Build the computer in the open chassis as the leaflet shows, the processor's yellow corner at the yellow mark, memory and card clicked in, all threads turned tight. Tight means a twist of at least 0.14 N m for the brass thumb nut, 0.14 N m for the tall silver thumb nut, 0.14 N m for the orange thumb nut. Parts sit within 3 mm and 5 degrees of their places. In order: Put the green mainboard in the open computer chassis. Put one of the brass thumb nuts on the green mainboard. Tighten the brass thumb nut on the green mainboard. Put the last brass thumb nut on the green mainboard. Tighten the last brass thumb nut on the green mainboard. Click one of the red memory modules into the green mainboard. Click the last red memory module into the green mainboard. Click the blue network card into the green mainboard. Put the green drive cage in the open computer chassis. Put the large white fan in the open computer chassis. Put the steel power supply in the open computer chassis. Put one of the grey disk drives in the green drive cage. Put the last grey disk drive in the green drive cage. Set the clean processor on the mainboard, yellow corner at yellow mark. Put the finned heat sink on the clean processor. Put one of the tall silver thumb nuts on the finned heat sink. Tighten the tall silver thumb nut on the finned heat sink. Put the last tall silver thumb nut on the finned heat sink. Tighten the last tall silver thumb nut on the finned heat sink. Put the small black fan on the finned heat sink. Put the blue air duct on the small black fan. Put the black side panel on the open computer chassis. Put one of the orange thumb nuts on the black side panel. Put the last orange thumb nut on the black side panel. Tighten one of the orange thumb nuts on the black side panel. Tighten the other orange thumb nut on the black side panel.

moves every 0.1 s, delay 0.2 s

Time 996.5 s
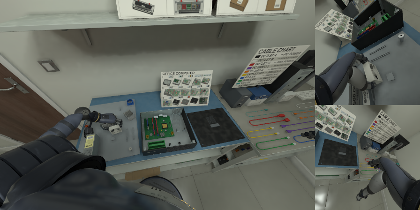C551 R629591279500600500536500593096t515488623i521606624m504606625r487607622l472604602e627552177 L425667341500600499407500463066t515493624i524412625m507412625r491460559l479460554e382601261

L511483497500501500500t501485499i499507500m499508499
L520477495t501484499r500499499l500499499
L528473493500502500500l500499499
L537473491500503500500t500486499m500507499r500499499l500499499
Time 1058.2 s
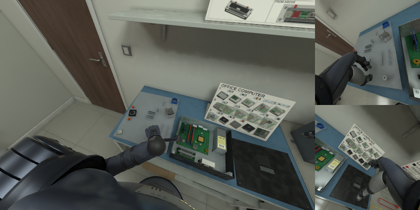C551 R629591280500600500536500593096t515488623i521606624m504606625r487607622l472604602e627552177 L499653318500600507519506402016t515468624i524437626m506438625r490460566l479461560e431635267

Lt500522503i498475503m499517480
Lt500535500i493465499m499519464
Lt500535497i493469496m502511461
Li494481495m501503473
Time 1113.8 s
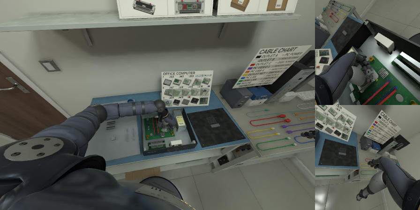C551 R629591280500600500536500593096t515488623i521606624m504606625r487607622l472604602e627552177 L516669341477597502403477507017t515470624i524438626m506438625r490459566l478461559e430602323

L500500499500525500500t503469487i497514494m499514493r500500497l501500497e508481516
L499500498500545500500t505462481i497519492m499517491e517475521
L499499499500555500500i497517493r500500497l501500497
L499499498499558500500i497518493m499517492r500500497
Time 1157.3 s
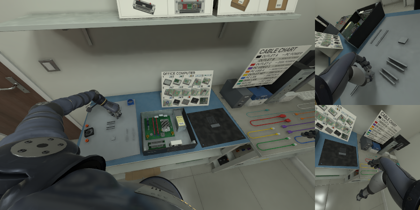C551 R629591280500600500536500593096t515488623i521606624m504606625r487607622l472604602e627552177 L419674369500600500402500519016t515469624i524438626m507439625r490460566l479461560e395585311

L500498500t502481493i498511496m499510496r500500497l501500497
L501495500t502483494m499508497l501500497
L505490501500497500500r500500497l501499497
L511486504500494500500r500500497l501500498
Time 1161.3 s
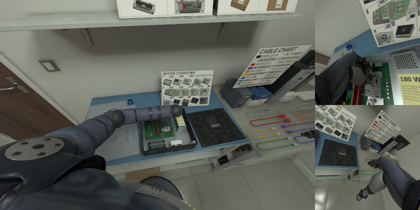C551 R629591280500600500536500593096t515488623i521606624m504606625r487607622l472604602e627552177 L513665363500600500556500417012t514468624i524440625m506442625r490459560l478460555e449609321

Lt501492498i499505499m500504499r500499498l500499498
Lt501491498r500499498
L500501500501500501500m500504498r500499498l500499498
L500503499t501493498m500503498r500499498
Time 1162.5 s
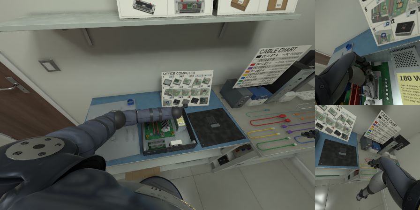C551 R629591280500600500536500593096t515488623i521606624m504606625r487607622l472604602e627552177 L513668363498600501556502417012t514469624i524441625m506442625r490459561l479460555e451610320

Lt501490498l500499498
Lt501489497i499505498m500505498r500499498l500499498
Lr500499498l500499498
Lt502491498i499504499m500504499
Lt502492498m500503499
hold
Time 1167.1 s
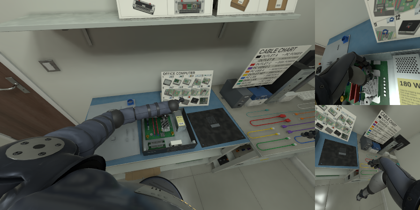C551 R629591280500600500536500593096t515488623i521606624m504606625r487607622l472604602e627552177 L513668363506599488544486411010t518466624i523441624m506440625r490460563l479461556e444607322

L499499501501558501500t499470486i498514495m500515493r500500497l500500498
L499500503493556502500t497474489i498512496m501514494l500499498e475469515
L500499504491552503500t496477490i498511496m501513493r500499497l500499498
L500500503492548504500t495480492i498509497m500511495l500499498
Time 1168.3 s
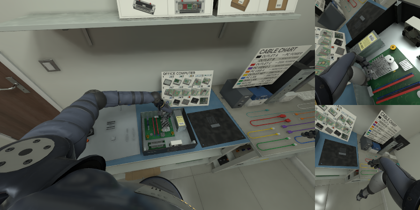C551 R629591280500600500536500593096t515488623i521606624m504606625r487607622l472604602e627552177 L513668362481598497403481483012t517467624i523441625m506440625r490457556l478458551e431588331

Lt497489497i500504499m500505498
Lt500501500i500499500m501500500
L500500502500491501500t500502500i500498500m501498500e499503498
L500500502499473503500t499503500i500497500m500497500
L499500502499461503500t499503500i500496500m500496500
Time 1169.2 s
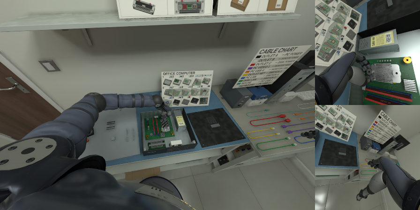C551 R629591280500600500536500593096t515488623i521606624m504606625r487607622l472604602e627552177 L513668363487598486435481426021t517471624i523436625m507435625r490457555l478458551e429592328

L500500498510449497500i500499501r500503504l501502505
L499499502504445499500m499498500r500502503
L498501503496442499500r500500502e538518495
L497502502491441498500r500500502
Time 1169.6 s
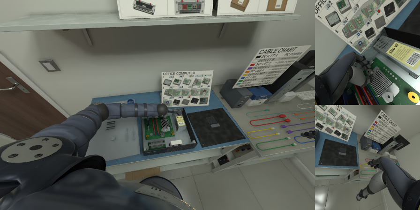C551 R629591280500600500536500593096t515488623i521606624m504606625r487607622l472604602e627552177 L513668363501600493504492400022t516472624i523435625m507436625r490460560l478460555e435603324

L496503502491441497500m499497501
L498502499494440497500e539511492
L499501497497444499500m501500500r500500501l500500501
L500500497499465500500m501501500r500500501
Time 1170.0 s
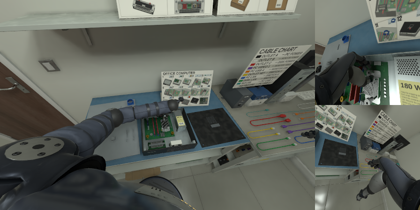C551 R629591279500600500536500593096t515488623i521606624m504606625r487607622l472604602e627552177 L513668363515598490579481441024t516473625i523435626m506433625r490460561l479460556e452609320

Lr500500502l500500502
Lt499500500i500499500r500500502
L499500500500500500500r500500502l500500502
Lr500500502
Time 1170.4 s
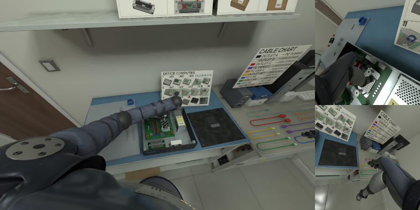C551 R629591280500600500536500593096t515488623i521606624m504606625r487607622l472604602e627552177 L513668363518598494593481468024t516473624i523434626m507434625r490460563l478460558e457610319

hold
Lt500496500i500505500m500505500r500500502
L500500500500499500500t500495500i500506500
L500500500500498500500t500495500i500506500m500506500
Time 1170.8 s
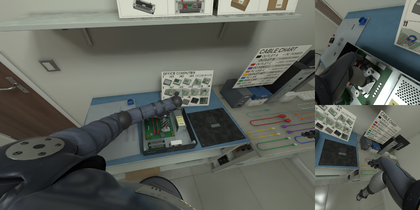C551 R629591280500600500536500593096t515488623i521606624m504606625r487607622l472604602e627552177 L513668362518598494593481468023t515472624i523435626m507435626r490460565l478460559e457610319

L500500500500498500500t500497499i500502499m500502499
L500500501500503500500t502483494i499507497m499507496r500500498l501500499
L500500502500525500500t503471487i498513494m499513493r500500497l501500497
L500500502500547500500t504469486i498514494m499514493e470492509
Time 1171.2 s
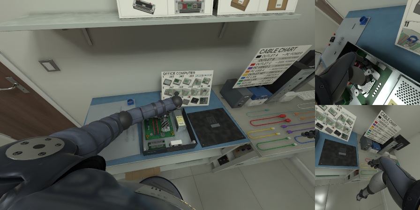C551 R629591280500600500536500593096t515488623i521606624m504606625r487607622l472604602e627552177 L513668362518598494593481468014t515468624i523440625m506439625r490460566l478460559e458610319

L500499502503557502500t504466483i497516494m499516492r500500497
L501499502506560504500t504465483i497516494m499516492r500500497l500500498
L501499501508560504500t504466483m500516492l500500498e461484508
L500499500508559502500t503469485i498515494m501514493r500500497l500499498
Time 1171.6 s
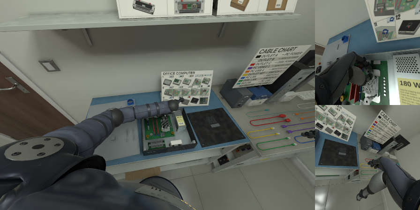C551 R629591280500600500536500593096t515488623i521606624m504606625r487607622l472604602e627552177 L513668363507599488544486411010t516466623i523442624m505441624r491460562l479460556e444607322

L500499502501558501500t502473488i498512495m500512494l500499498e463476509
L501500503493557502500t501479492i498509497m499510496r499500497l500499498e476469515
L501500503491552503500t501483494i498507497m499508496r499499497l500499498
L501500503493547504500t500485495i499506498l500499498
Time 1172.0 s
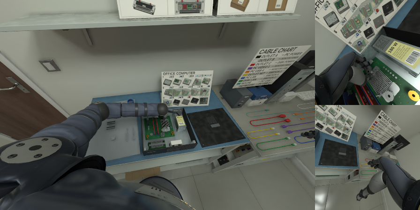C551 R629591280500600500536500593096t515488623i521606624m504606625r487607622l472604602e627552177 L513668362494599488461487409010t516466623i524442625m506440625r490460559l479459553e431596327

L502500502495544503500t500487496i499506498m500506497e504480511
L501499500498543501500t499485495r500499499
L500499500500542498500t499483494m500506498r500498499
L500499500501535497500t500480493i498508498m500508497
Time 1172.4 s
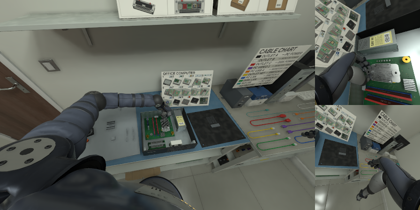C551 R629591280500600500536500593096t515488623i521606624m504606625r487607622l472604602e627552177 L513668362481598490414478453012t516467624i524441625m506441624r490459557l478458551e431588331

L500499500501520498500t500478492i498509497m499509496
hold
L501500501t499480492
Lt499481493m500508496
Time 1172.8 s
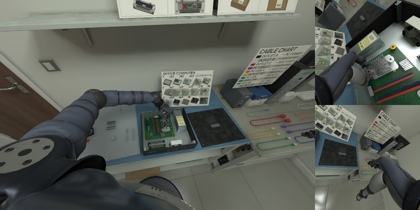C551 R629591280500600500536500593096t515488623i521606624m504606625r487607622l472604602e627552177 L513668362481598497403481483011t516466624i523441625m506441625r490458556l478458551e431587331

Lt499488496i499505498m500505498
Lt500498500i500501500m500501500
L501500501500494501500t500501500i500499500m500498500
L500500502499478502500t500502500i500497500m500497500
L500500502499464503500t500502499i500496500m500496500
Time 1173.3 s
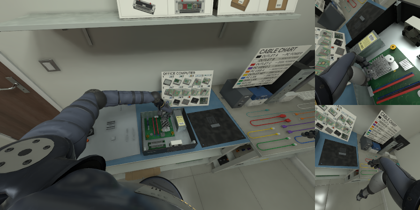C551 R629591280500600500536500593096t515488623i521606624m504606625r487607622l472604602e627552177 L513668362481598496404481480014t517469625i524440625m506440625r490458556l478458551e431587332

L499500501500458501500t500502499i500496500m500496500
L499500500503457498500t500502500
L498500500505456496500
L498500499507453495500
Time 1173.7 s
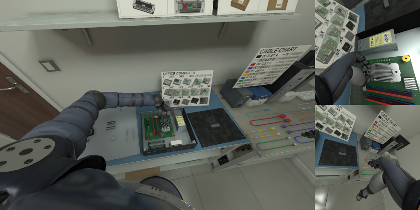C551 R629591280500600500536500593096t515488623i521606624m504606625r487607622l472604602e627552177 L513668363486598486431480430021t516472624i524436625m506436625r490458556l478458551e430590330

L499500498510451496500i500499500m500499500r500500503l500502502
L499500501507447498500
L498501503499443499500m500497501r500501502
L497502503493441499500m500497501r500501501l501500501e540517494
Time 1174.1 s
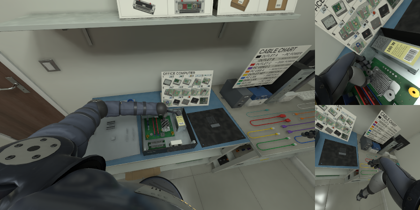C551 R629591280500600500536500593096t515488623i521606624m504606625r487607622l472604602e627552177 L513667363500600493495493400022t516472624i524435625m506437624r490458558l478460553e434601325

L496503502490440497500m500497501r500501501l501500501
L497502500493440496500m500497501
L498501498496440498500m500499500r500500501l500500501e538509492
L499501497498456500500t499500500m500501500r500500502l500500501
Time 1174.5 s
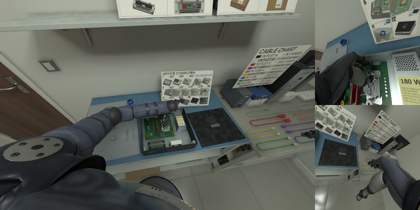C551 R629591279500600500536500593096t515488623i521606624m504606625r487607622l472604602e627552177 L513668363514598489573482434024t516472624i524434625m506433625r490459560l479460554e450608321

L501500498499480501500l500500502
Lr500501503l500500503
L500500500500500500500r500501503
Lm500499500r500501503
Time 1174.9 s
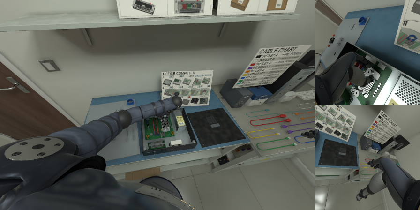C551 R629591280500600500536500593096t515488623i521606624m504606625r487607622l472604602e627552177 L513668363518598494593481469023t515473624i524434625m506434625r490459562l478460556e457609320

Lm500501500r500500503l501501503
L500499500500499500500t500495500i500505500m500505500
L500499500500498500500
Li500505500m500505500
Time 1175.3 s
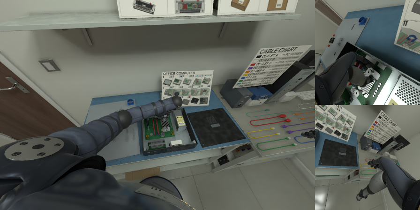C551 R629591280500600500536500593096t515488623i521606624m504606625r487607622l472604602e627552177 L513668363518598494593481469021t515472624i524435625m506436625r490460566l479461559e458609320

Lt500496499i500501499m500502499
L499500501500515499500t502481493i498508497m500508496r500500498l500499498
L500500502500539499500t504468485i497514494m499514492r500500497l501500497
L501500502502555502500t504465483i497516494m499516492l501500497e467490509
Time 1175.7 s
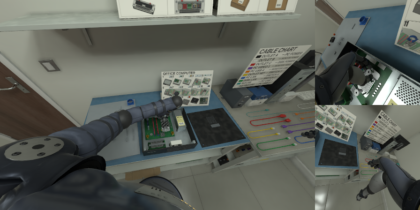C551 R629591280500600500536500593096t515488623i521606624m504606625r487607622l472604602e627552177 L513668363518598493591481462013t515468624i523440625m506440625r490460566l479461559e456609320

L501499502505559504500t503465482i498516493m499516491r500500497l501500497
L500499501508560504500t502465482i498518493m500517492r500500497
L500499501509560502500t502466483i498517493m501516492r500500497l500500498e458483507
L499499502504559501500t501470485i497514494m502514492r500500497l500500498
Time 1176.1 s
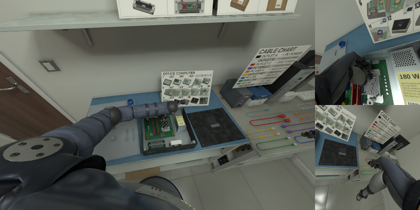C551 R629591280500600500536500593096t515488623i521606624m504606625r487607622l472604602e627552177 L513668362504599489532488406008t517465623i523442624m503442624r490460562l479461556e442605323

L500499503495557501500t500473488i497512496m501512494l500500498e471472512
L502500503491554503500t498479492i498509497m500509495r500499497l500499498e485467516
L502500503492549504500t497482493i499508497l500499498
L502500502494545504500t497485495i499506498m500507497
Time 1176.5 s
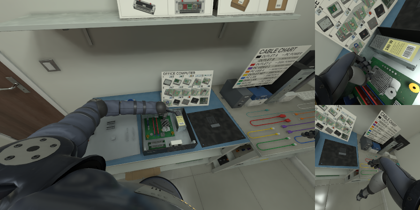C551 R629591280500600500536500593096t515488623i521606624m504606625r487607622l472604602e628552177 L514668362491599487451484414010t517466623i523441625m506441625r491460559l479460553e430593328

L501500501497543502500t497486495i499505498m500506497r499499499l500499499
L500499500500542499500i499504499r499499499l500499499
L500499500501540497500t497484495
L500500501500526497500t498481493i498507498m500509497r500499499l500499499
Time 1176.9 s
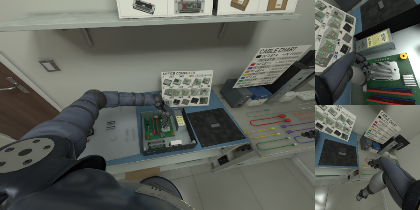C551 R629591280500600500536500593096t515488623i521606624m504606625r487607622l472604602e627552177 L513668362480598492410478462011t516467624i524441624m506441624r490459557l478459551e431587332

L501500501500510498500t499478491i498509496m500511495
Lt498479491m500510495r500499499
Lt497479492i498509497m499509496
Lt497483494i499506498m499507497
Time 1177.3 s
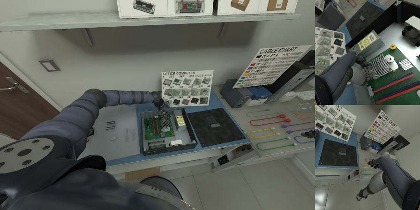C551 R629591280500600500536500593096t515488623i521606624m504606625r487607622l472604602e627552177 L513668362482598497403481483011t517467624i524441624m507441624r490458556l478458551e431587332

Lt499493498i500502499m500503499
L501500501500499501500t500501500i500499500m501499500
L501500502500485502500t500502500i500498500m501498500
L500500502499469503500t500503500i500496500m500497500
L499500502500460502500t500502500i500497500m500496500
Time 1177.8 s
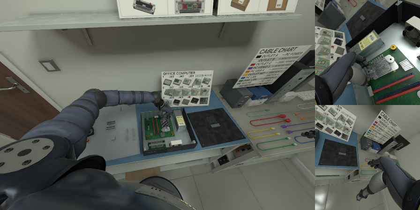C551 R629591280500600500536500593096t515488623i521606624m504606625r487607622l472604602e627552177 L513668363481598494405480474015t517469624i524439625m506440625r490457556l478458551e431587332

L499500501502457499500i500498500
L499500500504456496500
L498500499506455495500
L498500498509452496500i500501500
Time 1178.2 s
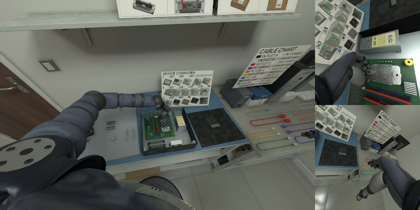C551 R629591280500600500536500593096t515488623i521606624m504606625r487607622l472604602e627552177 L513668363488598486438482424020t517472624i524436625m506436625r490457556l478458551e430591329

L499500498509448497500
L499500501502444499500e531522493
L498501503495442499500
L497502503491441498500m500498501
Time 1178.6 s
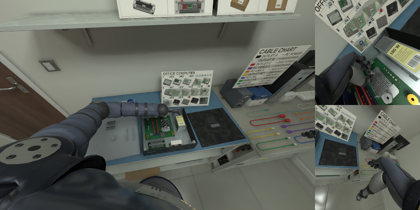C551 R629591280500600500536500593096t515488623i521606624m504606625r487607622l472604602e627552177 L513668363502600492508492401019t517471624i524437625m507437624r490457556l478458551e436601325

L496503500491440497500e537513493
L497501498495440497500e537509493
L499500497498447499500
L500501497499470500500m500500499
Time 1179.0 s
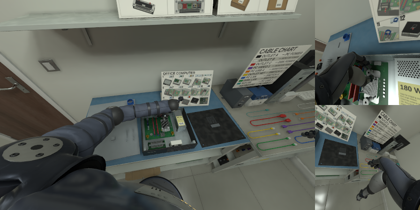C551 R629591280500600500536500593096t515488623i521606624m504606625r487607622l472604602e627552177 L513668363516598490581481445020t517472624i524437625m507436625r490457556l478458551e452607322

hold
L500500500500499500500t499500500i500498500m500499500r500500503l500501501
Lt499501500i500497501m500498501r500501504l501502505
Lt498501500r500502507l500502504
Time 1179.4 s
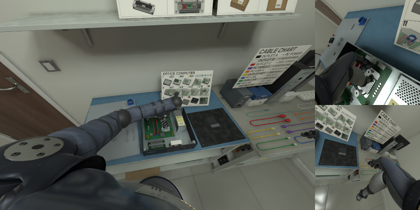C551 R629591280500600500536500593096t515488623i521606624m504606625r487607622l472604602e627552177 L513668363518598494593481468021t517472624i524437625m507436624r490457556l478458551e457608321

Lt498495500i500503500m500504500r500502508l501502507
L500500500500499500500t499495500i500505500m500505500
L500500500499498500500t500495500i500505500m500505500
Lt501495498i500501499m500501499
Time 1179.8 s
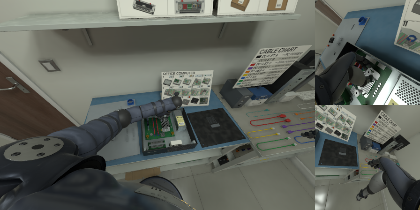C551 R629591280500600500536500593096t515488623i521606624m504606625r487607622l472604602e627552177 L513668363518598494593481469017t515470624i524438625m507437625r490460565l479461558e457608321

L499500501500507500500t502483494i499506497m499506496r500500498l500499499
L500500501501529500500t503472488i498511495m499512493r500500497l501500497
L500500502501550501500t504467485i497514495m499515493l501500497e469491509
L500499502504558503500t504465482i497515494m499516492r500500497l501500497
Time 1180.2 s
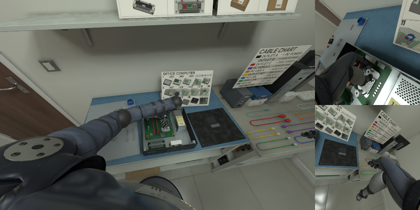C551 R629591280500600500536500593096t515488623i521606624m504606625r487607622l472604602e627552177 L513668362517598491586481453011t516466623i524441624m506439624r490460564l479461558e454608321

L500499502507560504500r500500497
L500499501509560503500t503464482i498516494m500517492l500500498e460484507
L499498501507559502500t502466483m501516493r500500497l500500498
L500499503499558501500t501468484m501515492l500500498e467475509
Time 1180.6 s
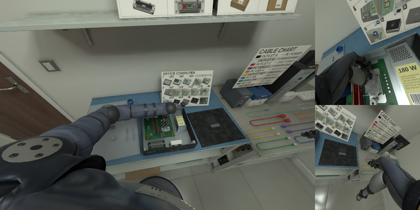C551 R629591280500600500536500593096t515488623i521606624m504606625r487607622l472604602e627552177 L513669362502600490519490402009t517465623i523441624m504441624r490460561l479461555e439603325

L501500504492556502500t500473487i497513495m500513493r500499497l500499498e480469514
L502500504491551504500t499477490i497510496m499511494e492469515
L502500503493546504500t498480492i498508497m499509496r500499498l500499499e501476513
L502499502496544503500t498481494i499507498m500507497l500499499
